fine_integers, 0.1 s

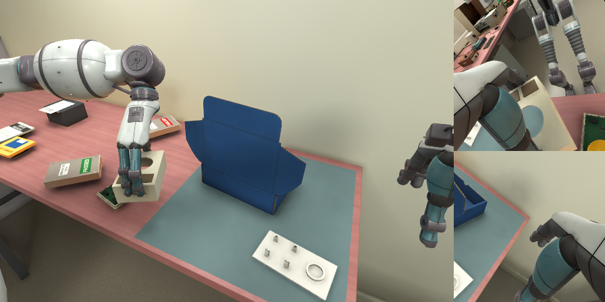R 560 -612 230, 0 -1 -100, 100 0 0, 119, tips 21 -14 152, 30 130 154, 6 130 155. L 550 -32 145, 0 -1 -100, 92 39 -1, 119, tips 22 21 148, 31 -138 149, 6 -136 153. Camera 152 -403 546, 78 28 -56, 35 -94 2
55991,-61194,22979,22161,22196,-36,11900,2132,-1357,15192,2994,12958,15361,574,13026,15452,55013,-3215,14473,17345,26144,-171,11900,2204,2120,14792,3057,-13770,14932,612,-13635,15258

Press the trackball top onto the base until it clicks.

55971,-61194,23013,22161,22196,-38,11900,2125,-1353,15192,2996,12954,15362,572,13023,15453,56075,-474,14672,19451,24623,-36,11900,1953,-1121,15274,2977,-10939,15639,625,-11605,15466
